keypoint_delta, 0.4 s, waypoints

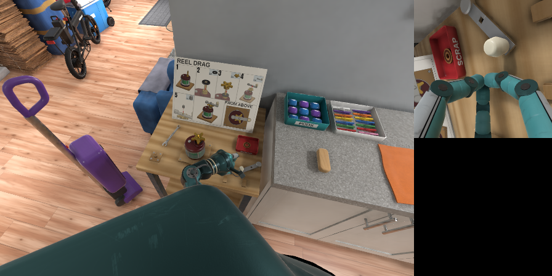R 107 718 401, 48 73 48, -72 64 -27, 2, tips 0 -7 152, 9 5 152, -9 5 152. Base. Head 66 54. Camera 751, 0 81 59, 100 0 0

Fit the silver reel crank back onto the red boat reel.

R489529437491439560509441561t500501501i497499499m503498498
